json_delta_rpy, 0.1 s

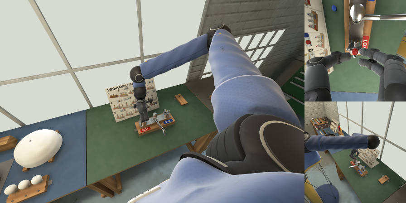R 600 -291 149, 1 0 -100, -98 21 0, 19, tips 0 -22 159, 15 20 160, -15 20 160. Base. Camera 123 -54 850, 58 -40 -71, -57 -82 0

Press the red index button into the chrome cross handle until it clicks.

{"arm": {"position": {"x": -0.4, "y": -0.3, "z": -0.8}}}
